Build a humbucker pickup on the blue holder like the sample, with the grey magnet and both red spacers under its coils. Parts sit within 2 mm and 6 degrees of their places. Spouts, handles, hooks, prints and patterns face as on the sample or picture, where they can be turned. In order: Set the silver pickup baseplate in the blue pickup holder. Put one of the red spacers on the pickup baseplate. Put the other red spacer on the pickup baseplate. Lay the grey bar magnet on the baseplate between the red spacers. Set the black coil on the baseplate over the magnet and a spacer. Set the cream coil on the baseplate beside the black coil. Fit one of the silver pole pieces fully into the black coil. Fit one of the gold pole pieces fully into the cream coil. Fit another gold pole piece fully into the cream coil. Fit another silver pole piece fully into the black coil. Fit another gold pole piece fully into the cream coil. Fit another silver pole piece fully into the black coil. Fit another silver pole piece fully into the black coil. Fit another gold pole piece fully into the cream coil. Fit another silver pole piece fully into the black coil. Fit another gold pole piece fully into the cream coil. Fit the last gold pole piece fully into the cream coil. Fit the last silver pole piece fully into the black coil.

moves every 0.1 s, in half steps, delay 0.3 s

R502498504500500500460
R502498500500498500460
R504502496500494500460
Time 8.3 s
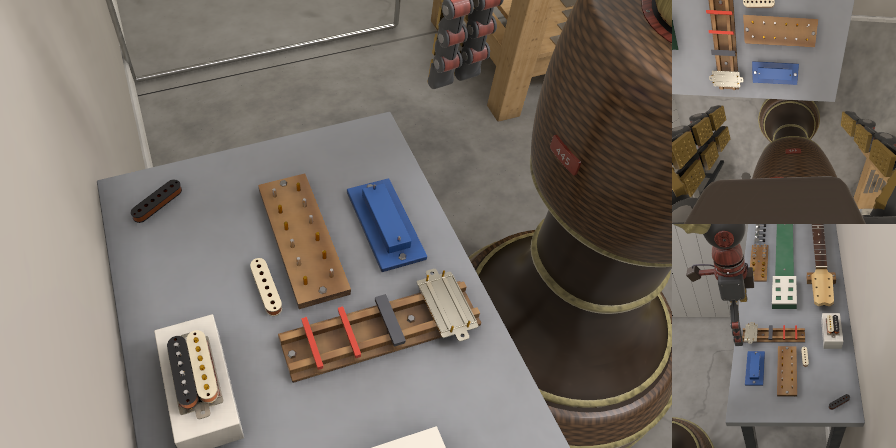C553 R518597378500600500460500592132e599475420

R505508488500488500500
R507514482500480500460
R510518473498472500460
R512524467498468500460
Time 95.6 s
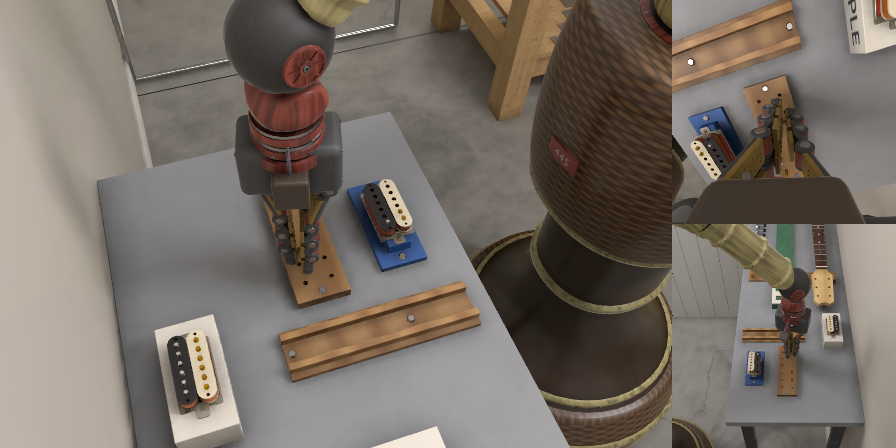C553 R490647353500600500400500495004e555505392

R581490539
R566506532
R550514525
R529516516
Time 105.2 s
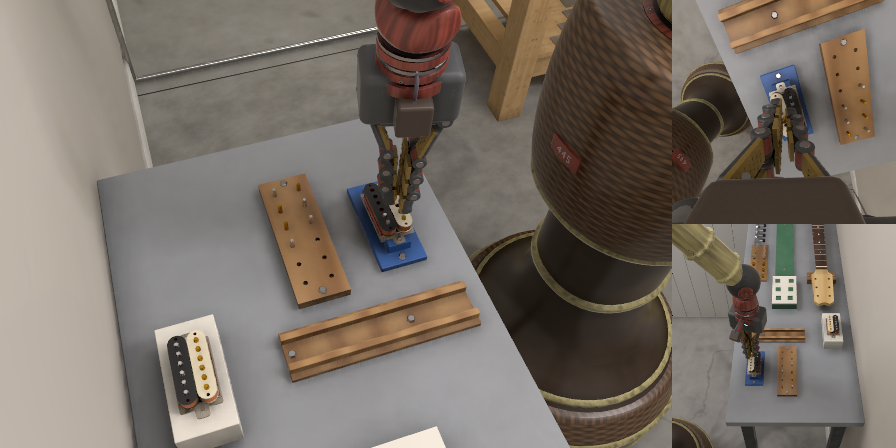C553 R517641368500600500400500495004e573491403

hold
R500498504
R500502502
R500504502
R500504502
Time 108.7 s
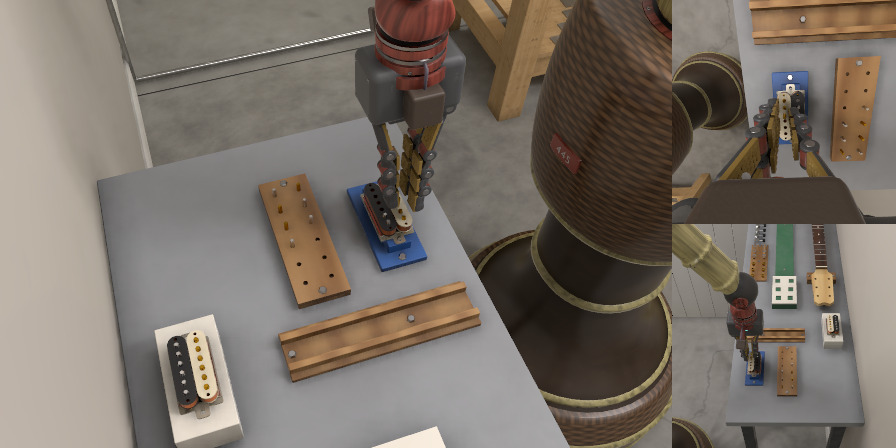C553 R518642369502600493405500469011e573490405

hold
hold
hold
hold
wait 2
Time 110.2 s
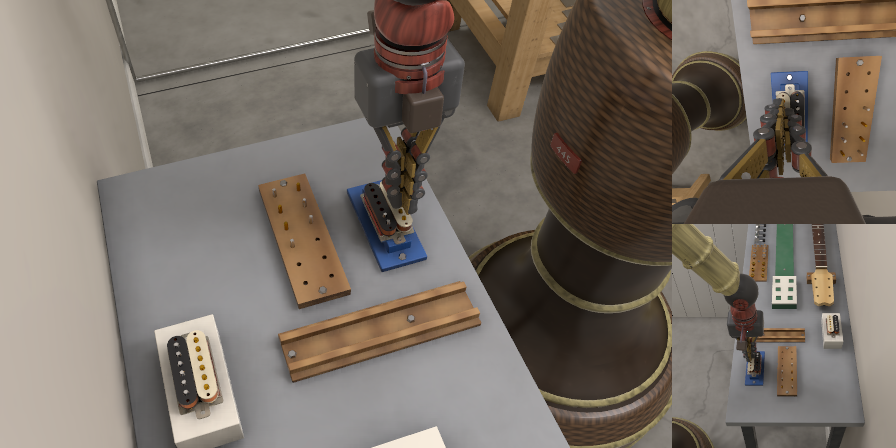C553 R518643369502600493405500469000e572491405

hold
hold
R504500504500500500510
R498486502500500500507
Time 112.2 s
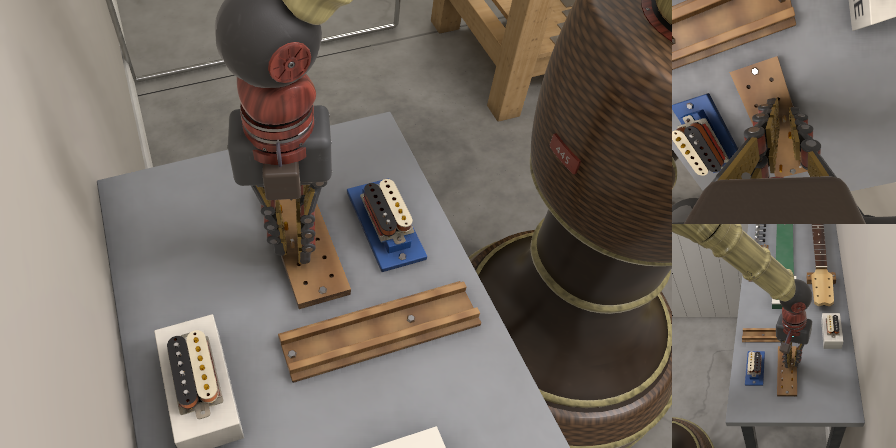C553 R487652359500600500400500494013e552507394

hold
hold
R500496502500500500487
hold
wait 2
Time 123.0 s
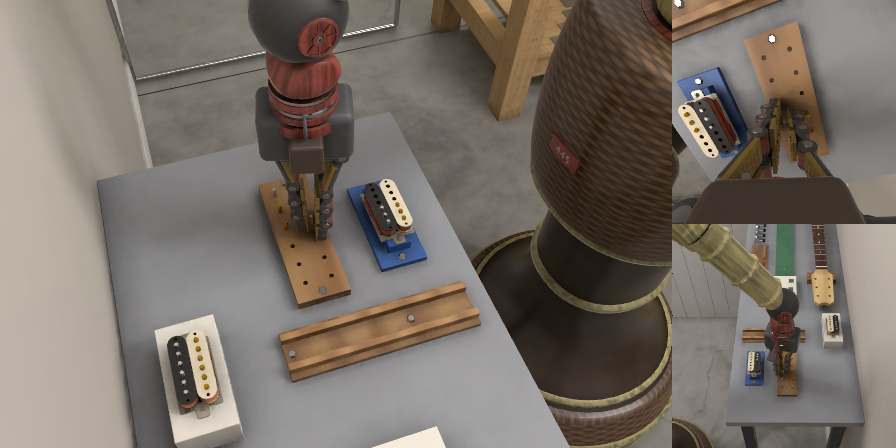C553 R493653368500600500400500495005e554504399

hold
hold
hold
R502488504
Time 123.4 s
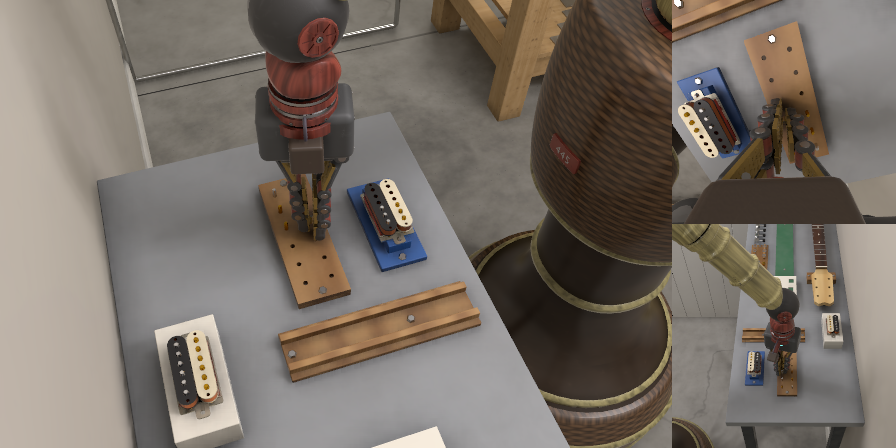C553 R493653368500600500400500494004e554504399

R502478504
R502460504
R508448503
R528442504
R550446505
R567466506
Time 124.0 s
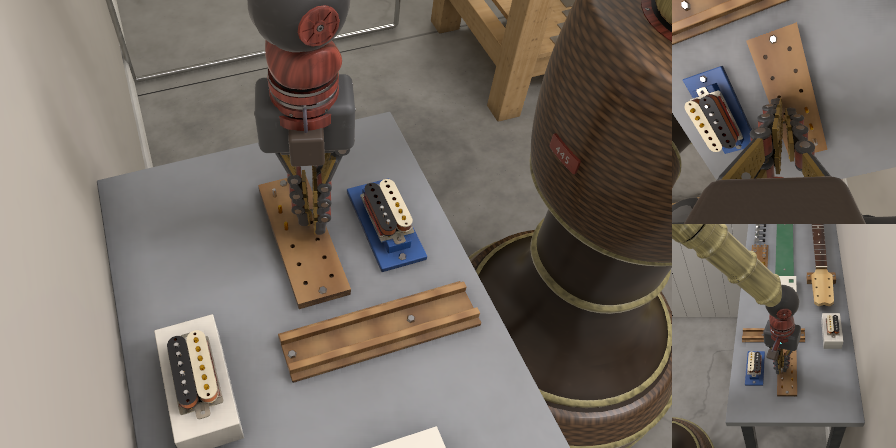C553 R493649368500600500400500494004e556502400

R571488507
R561506506
R542512505
R526514504
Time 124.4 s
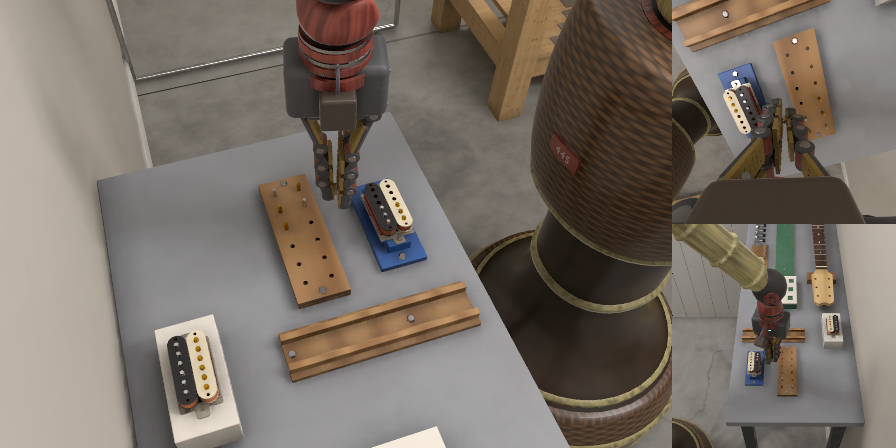C553 R502639369499600500400499495004e566494403

R514512503
hold
R502500504
hold
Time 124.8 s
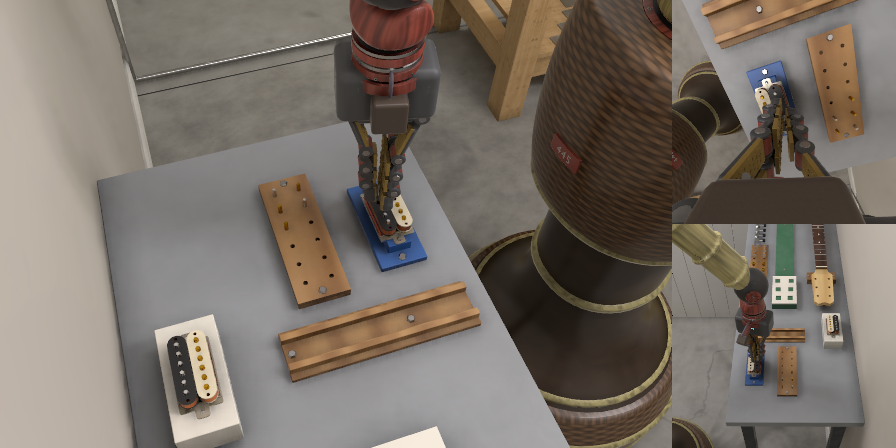C553 R512642369500600500400500494004e571492403

hold
hold
R502500502
R502502502
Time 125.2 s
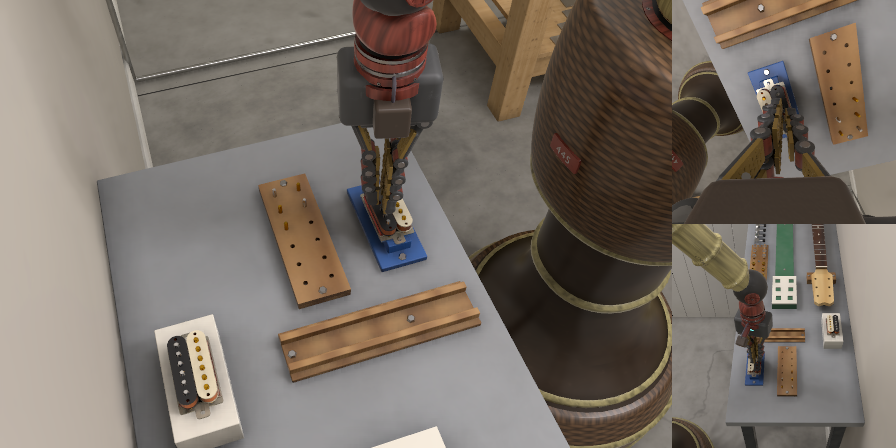C553 R512643369500600500400500495004e570493403

R502504502
R500504502
hold
R500502504
R502502504
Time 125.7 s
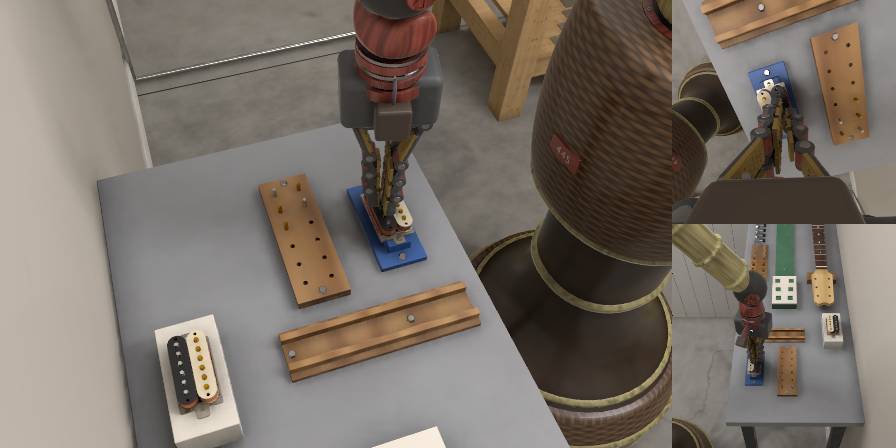C553 R512644369500600500400500494004e570493402

R502504504
R502506502
R502508502
hold
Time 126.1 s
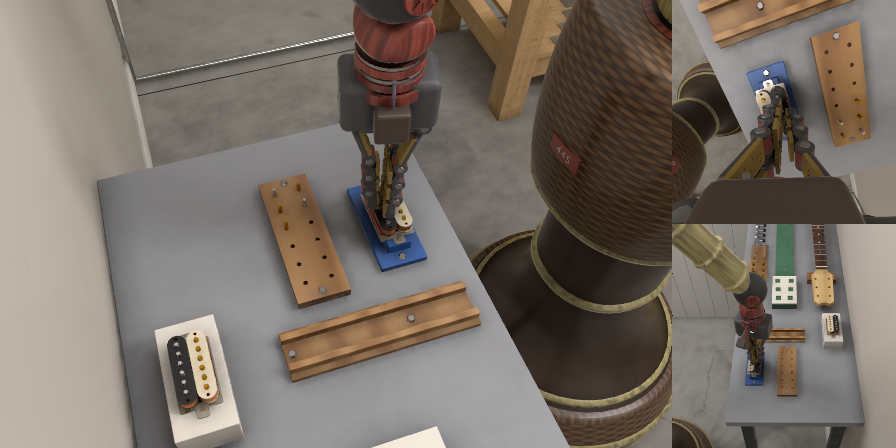C553 R512645370500600500400500495004e569494402

hold
R502500504500500500510
R502496502500500500505
hold
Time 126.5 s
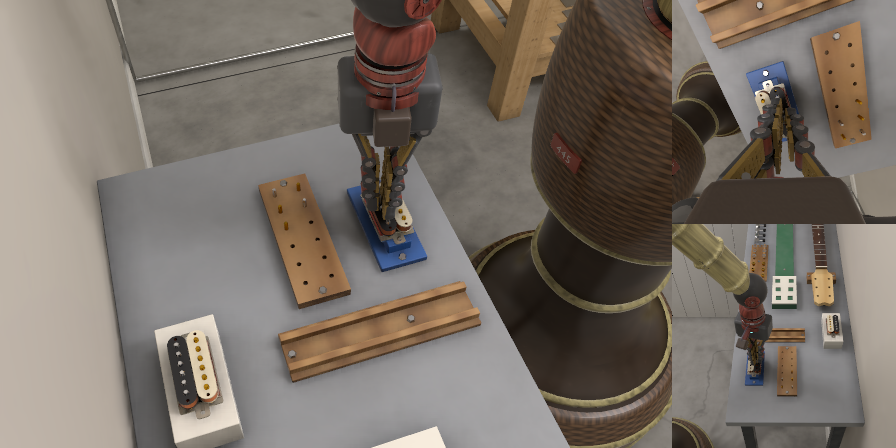C553 R512645369500600500400500494003e569494402

hold
hold
R502496504498498500500
R502492504496486500500
R502486506492472499500
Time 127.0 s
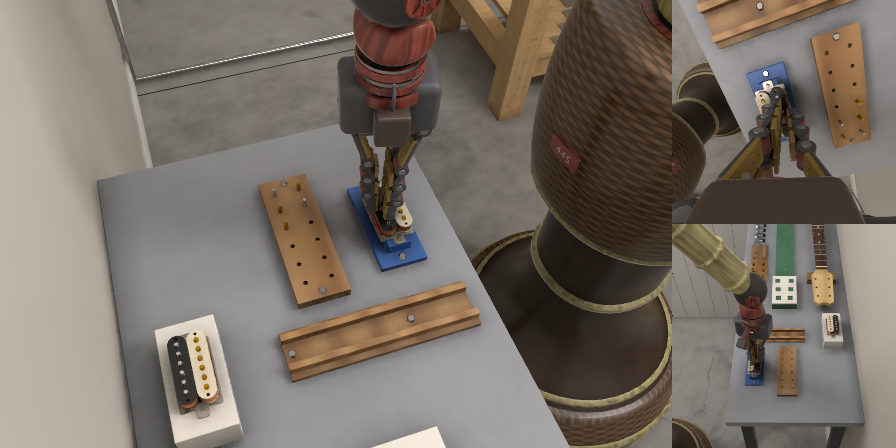C553 R512645369500600500400500494009e569494402

R502482506490466499500
R502482506490468499500
R502488504494478498500
R500494502
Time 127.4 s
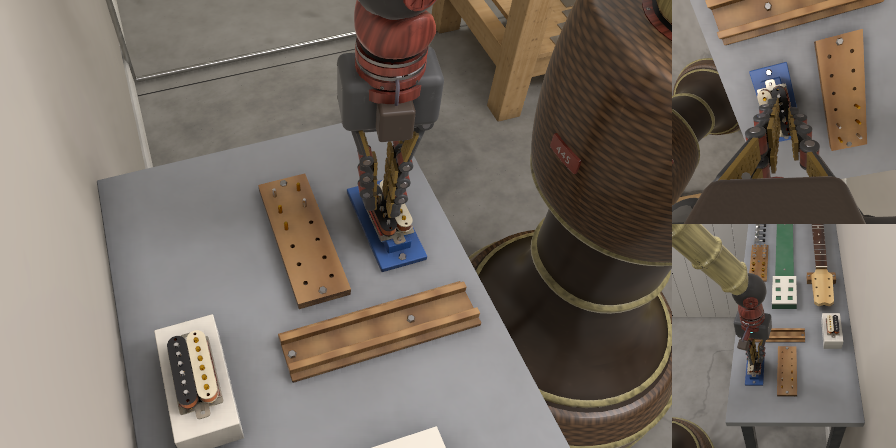C553 R512644370500600497401500484011e570493403

hold
hold
R502496502500500500489
hold
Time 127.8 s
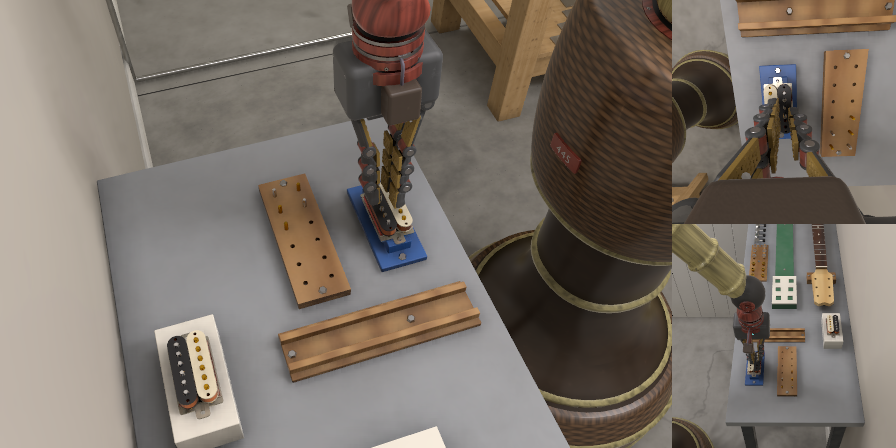C553 R512642370502600493405500469011e570492406

hold
hold
hold
hold
hold
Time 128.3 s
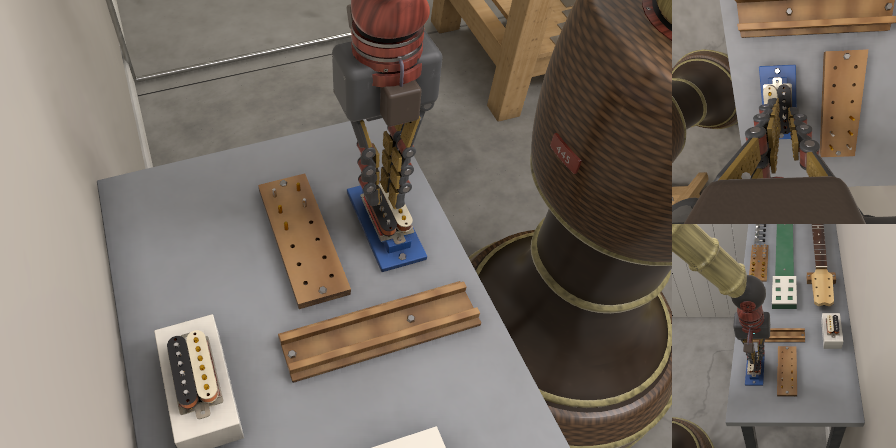C553 R512642370502600493405500469011e570492405

hold
hold
hold
R500498504
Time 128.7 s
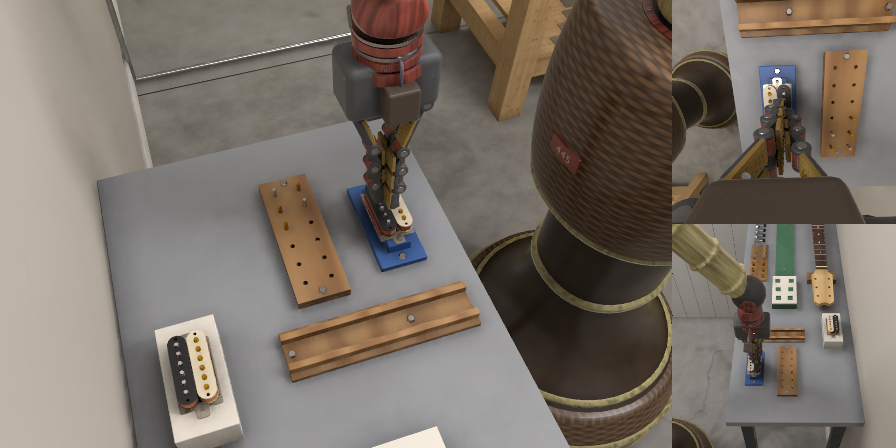C553 R512642370502600493405500469000e570492405

R500500504
R502504502
R502510502
R502514504
R504520506
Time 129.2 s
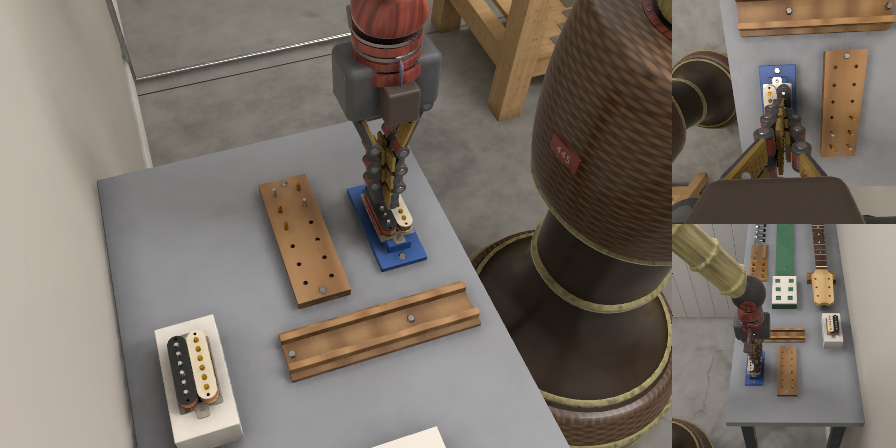C553 R512642370502600493405500469000e570492405

R506524504
R506522504
R504516504
hold
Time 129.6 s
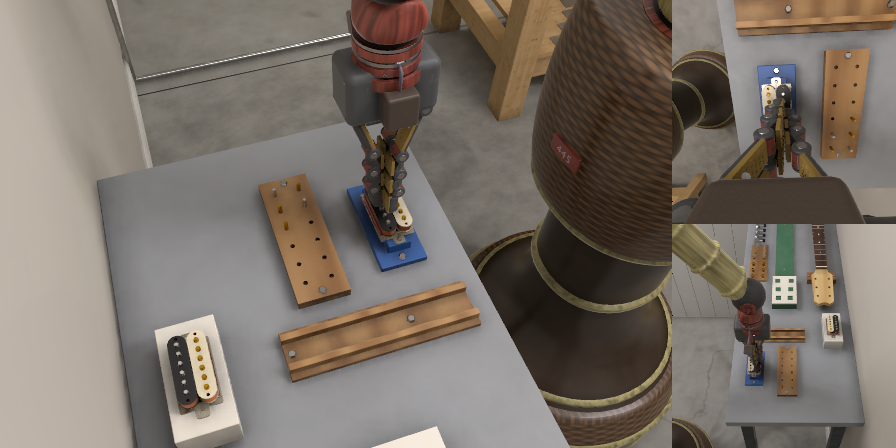C553 R512644370502600493405500469000e569493405

hold
R504498504500500500510
R496482502500502500507
R470464498502508500500
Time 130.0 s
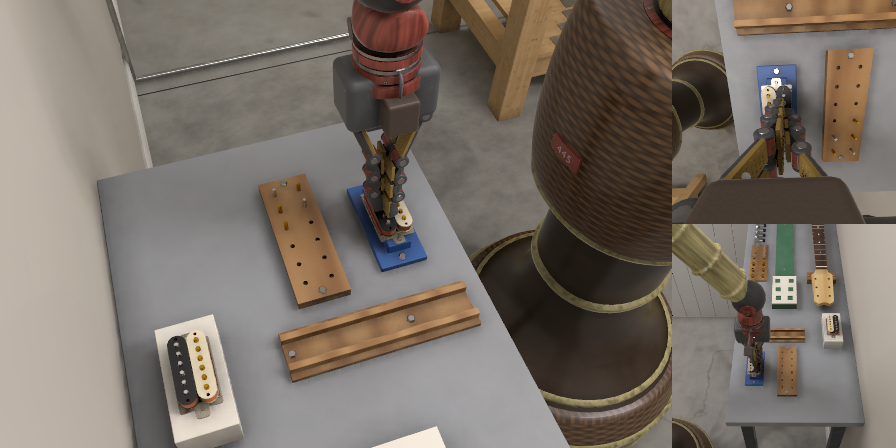C553 R512646370502600493405499469000e568494404

R439454492504516502500
R411470488506522502500
R397494487506524502500
R407524488506524502500
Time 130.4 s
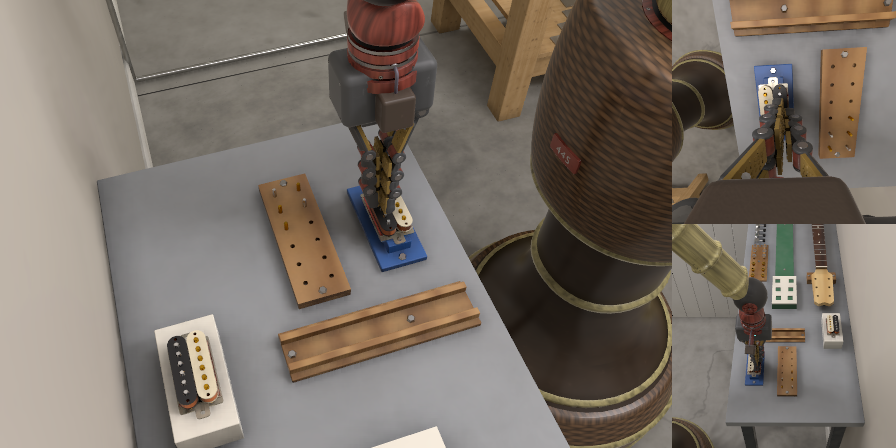C553 R510642370502600494404500471003e569493405

R431542492504520502500
R464550496504514502500
R488546501502508502500
R502536502500504502500
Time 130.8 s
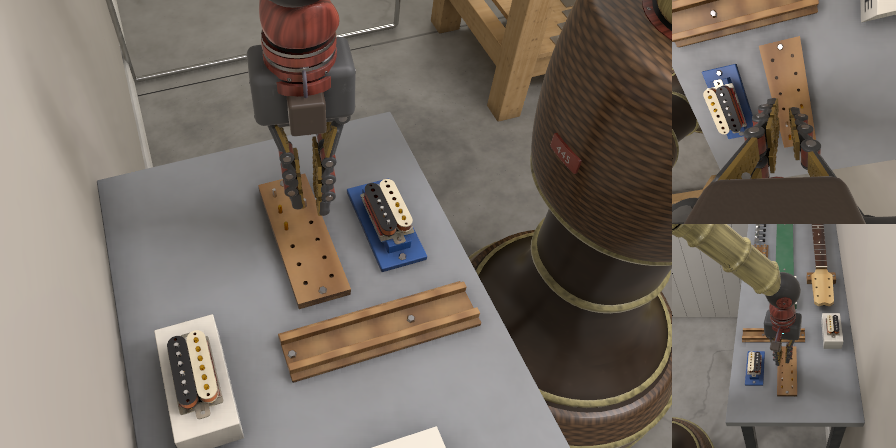C553 R490641366501600498401500487013e558499401

R504522502
R502510502
hold
hold
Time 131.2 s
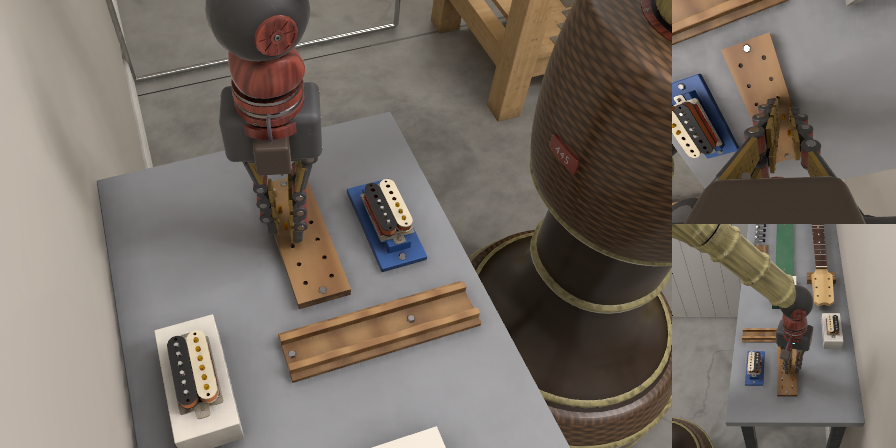C553 R485651365501600500400501495013e551507398

hold
R502496504500500500487
hold
hold
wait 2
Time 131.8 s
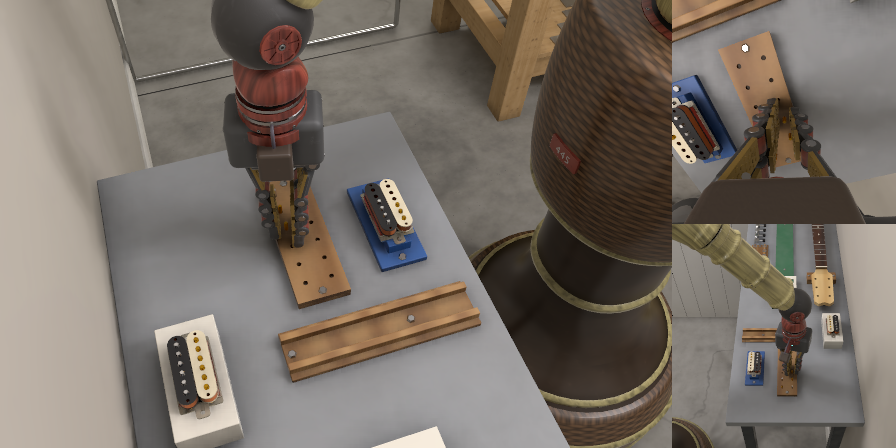C553 R485653365500600500400500495013e551507398

hold
hold
hold
hold
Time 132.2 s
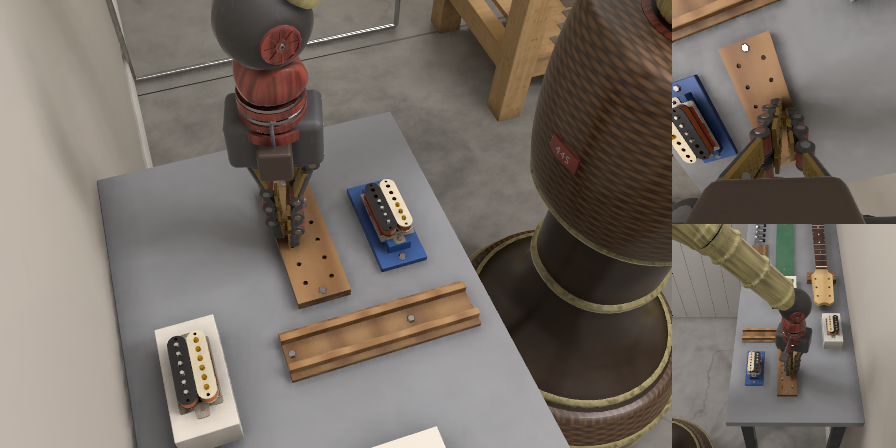C553 R485653365500600500400500495004e551507398

hold
R500488502
R500476502
R502460502
R510448503
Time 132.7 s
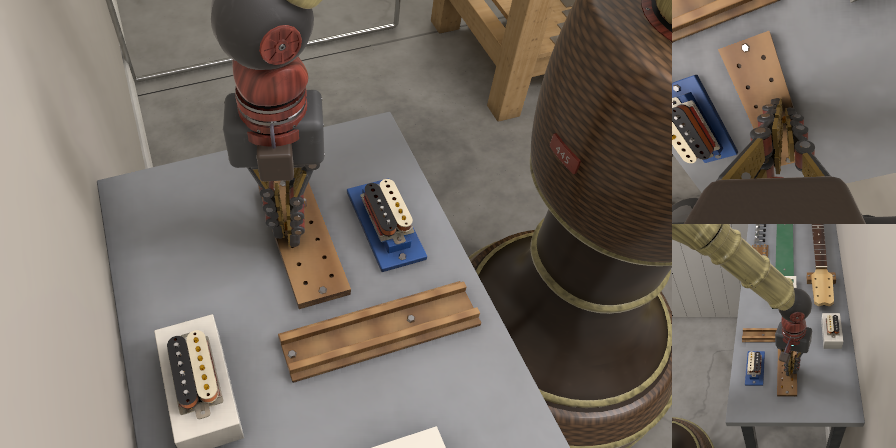C553 R485653365500600500400500495003e551507398

R533442508
R559444512
R583462517500500500500
R591482518
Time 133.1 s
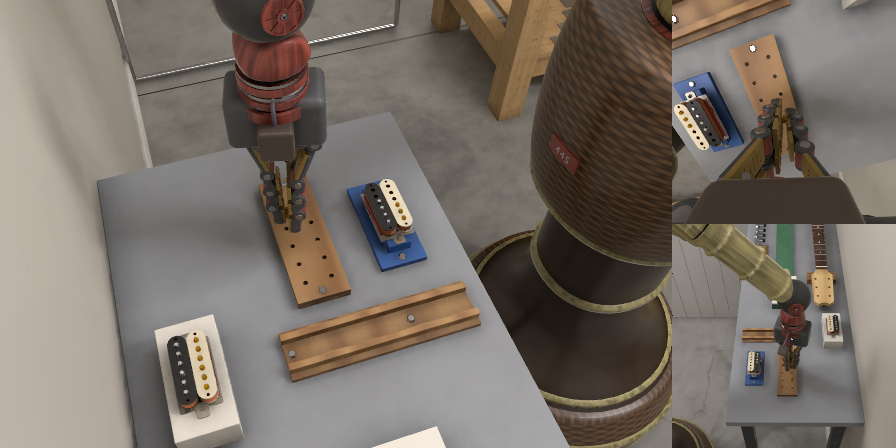C553 R487645366500600500400500495003e554503399

R587498516
R577504513
R561510512
R547514511
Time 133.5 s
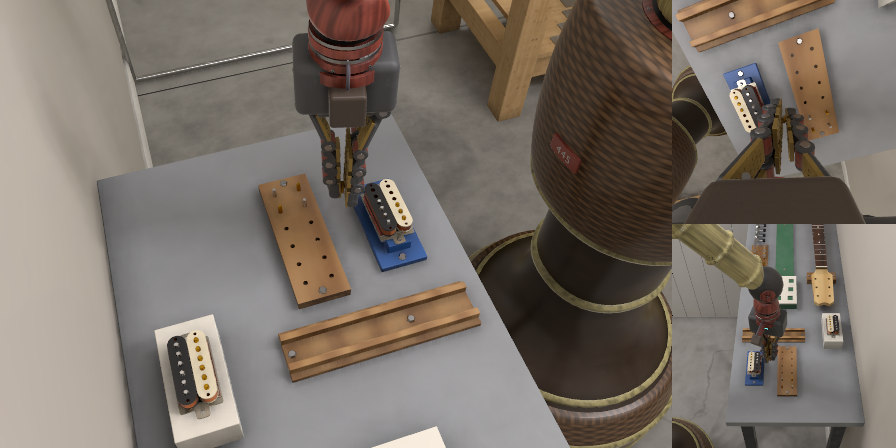C553 R504638369499600500400499495003e567494403

R527512508
R514512505
hold
hold
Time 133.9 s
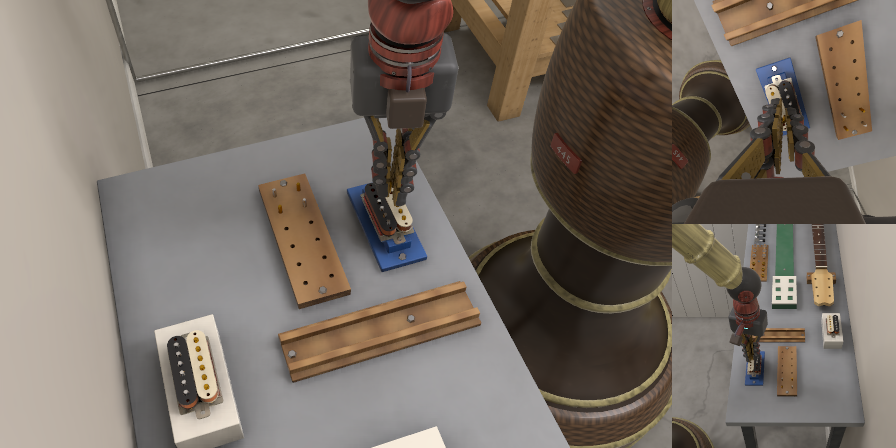C553 R516641371500600500400500495003e573491404

hold
hold
hold
R502500502
R502502502
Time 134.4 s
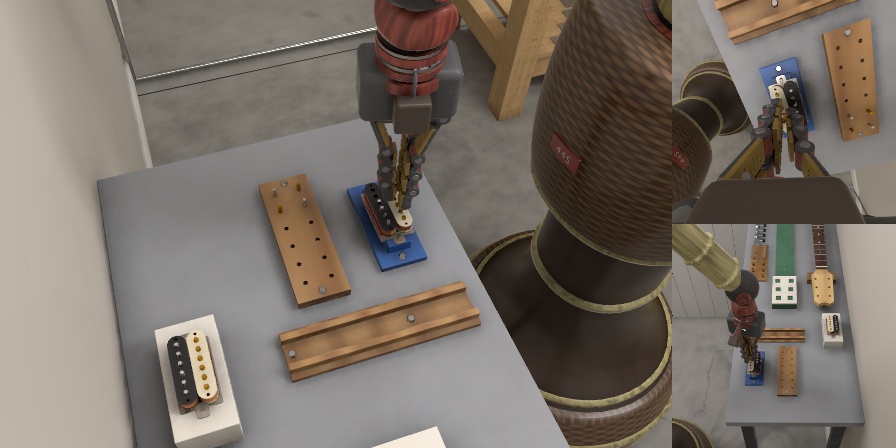C553 R517643371500600500400500495003e573491404

R502504504
R500504504
R500504504
R502502502
R502502502
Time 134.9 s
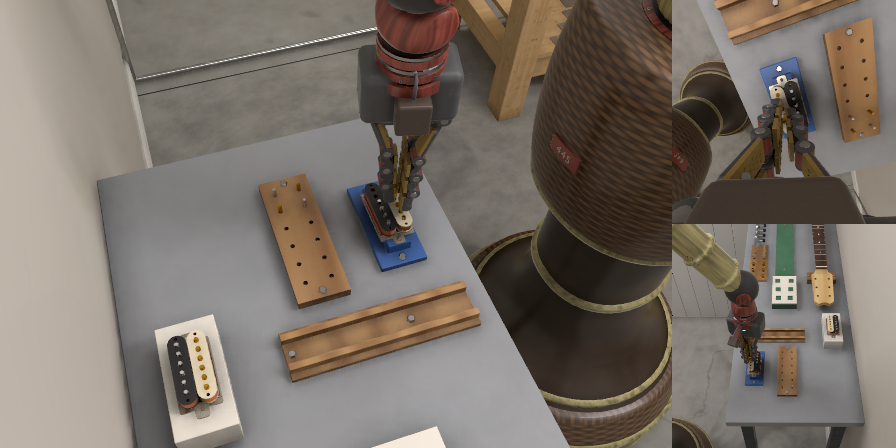C553 R517643371500600500400500495003e573492404

R502504502
R502506504
R502506504
R502506504
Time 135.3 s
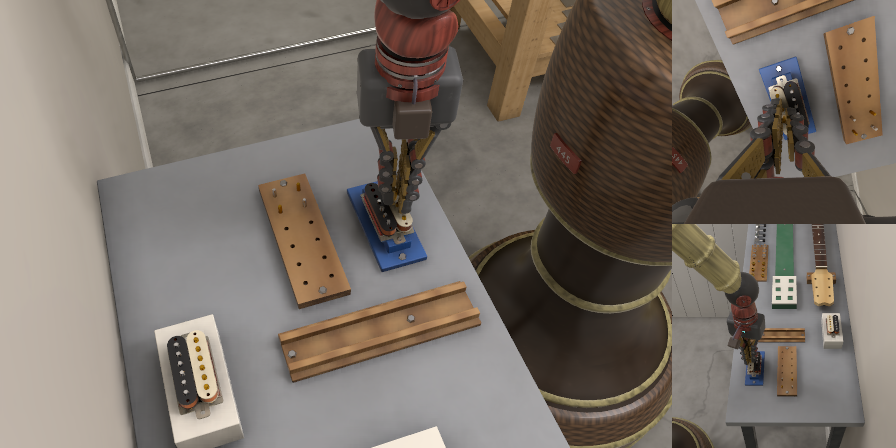C553 R517645371500600500400500495003e572492403

hold
hold
R502500502500500500510
R502496502500500500505
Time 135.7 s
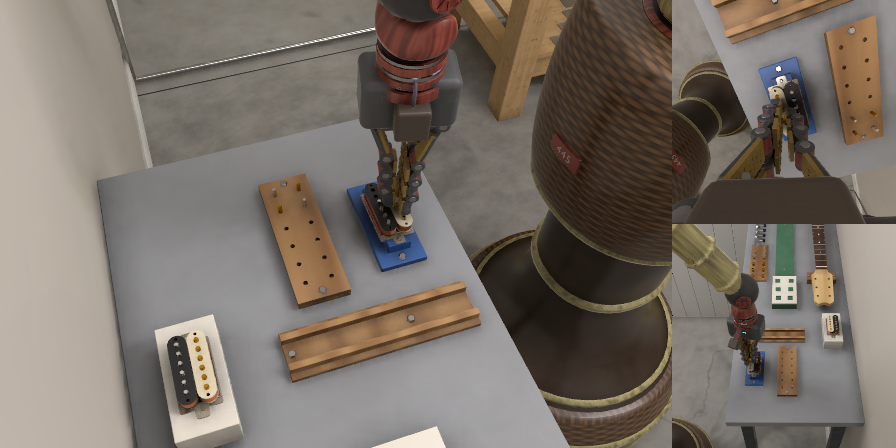C553 R517645371500600500400500495003e572493403

hold
hold
hold
R500496504498498500500
R500492504496486500500
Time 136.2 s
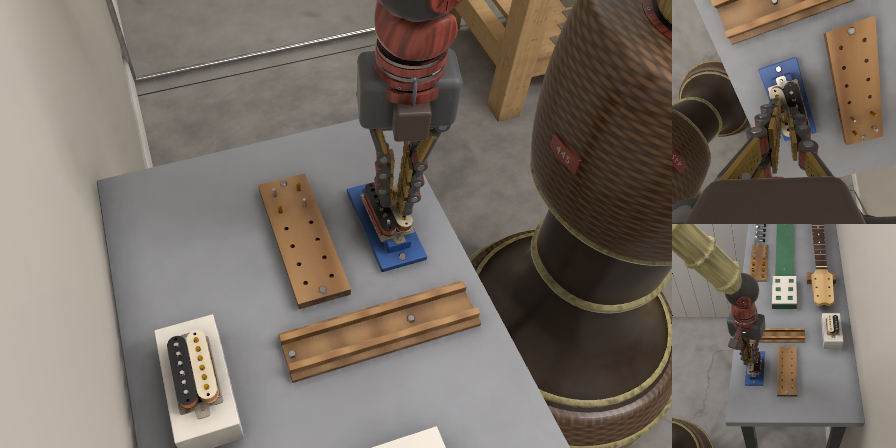C553 R517645371500600500400500495011e572492403

R502486504492472499500
R502482504490464499500
R502482504490466499500
R500488504494480498500
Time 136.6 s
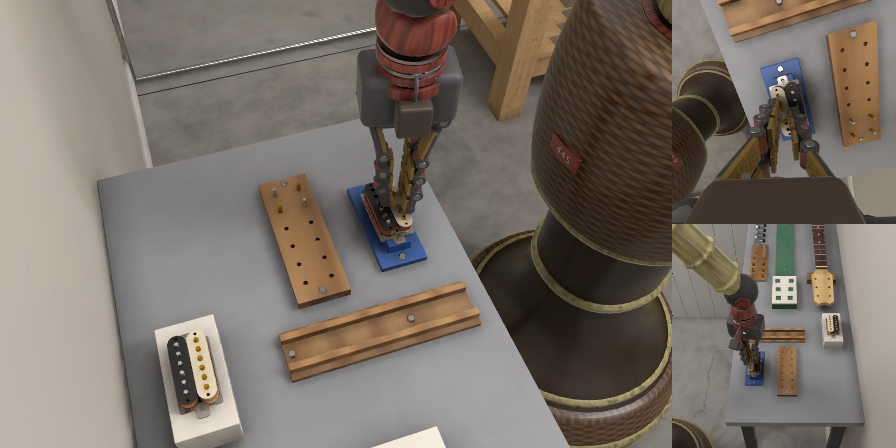C553 R517645371500600498401500488011e572492404

R500494502
R500498500500498500500
hold
R502496504500500500489
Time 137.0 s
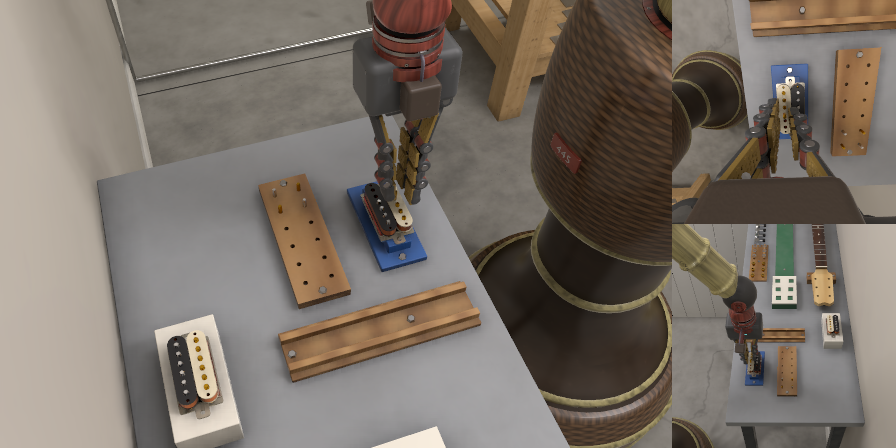C553 R517642372502600493405500469011e573491407

R502496504
hold
hold
hold
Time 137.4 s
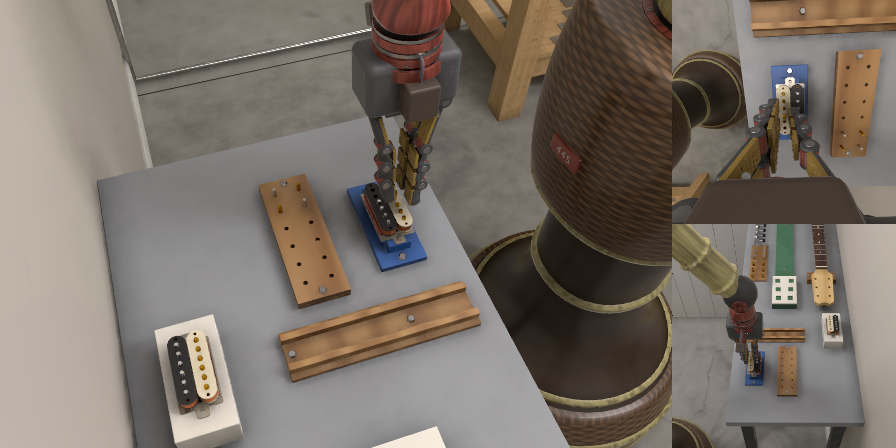C553 R517642371502600493405500469011e573491407

hold
hold
hold
hold
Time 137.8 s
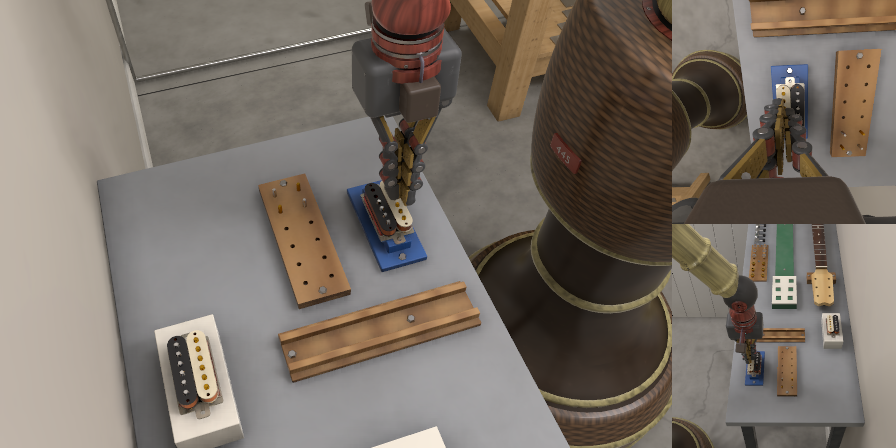C553 R517642371502600493405500469000e573491407

R502500502
R502504504
R502510504
R502512504
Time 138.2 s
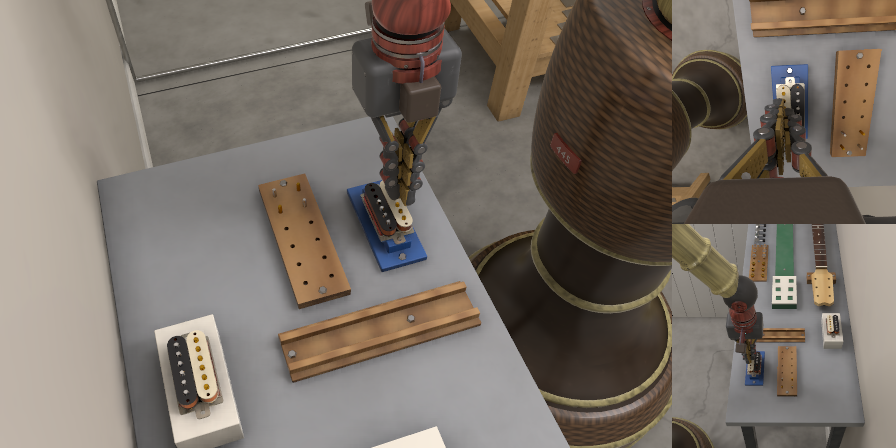C553 R517642371502600493405500469000e573491407

R504520504
R504524504
R504522504
R504516504
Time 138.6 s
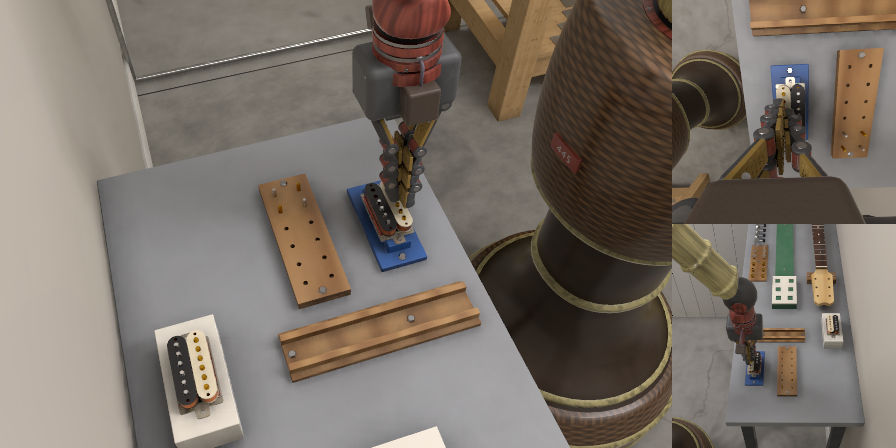C553 R517644371502600493405499469000e572491406

hold
hold
R504498504500500500510
R496482502502500500507
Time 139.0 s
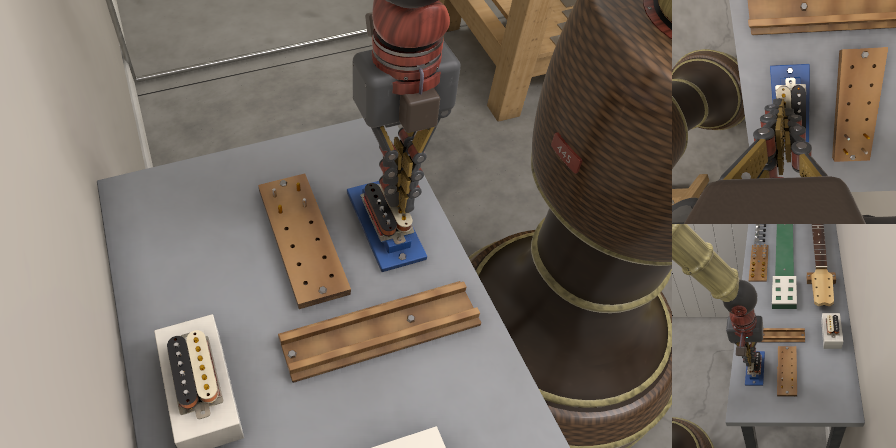C553 R517646371502600493405499469000e571493405

R470464506502508500500
R440454508504516500500
R413470514506522502500
R399494515506524502500
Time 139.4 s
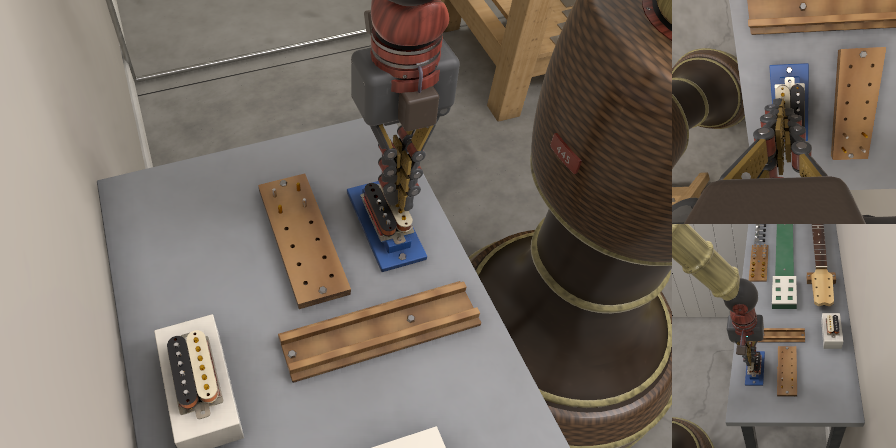C553 R516644371502600494405500469000e572492406

R411524512506522502500
R434544508506520502500
R466552506504516502500
R488546503
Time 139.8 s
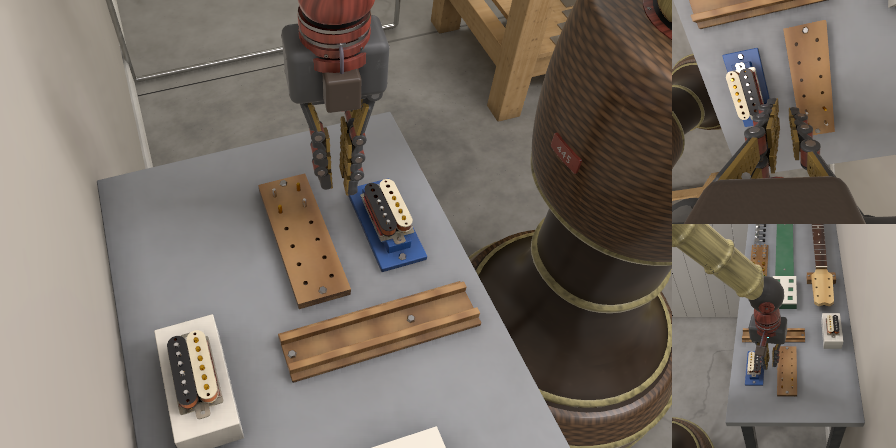C553 R497640373501600497401500485013e565494406

R500534502500504502500
R502520502
R502510502500500502500
hold
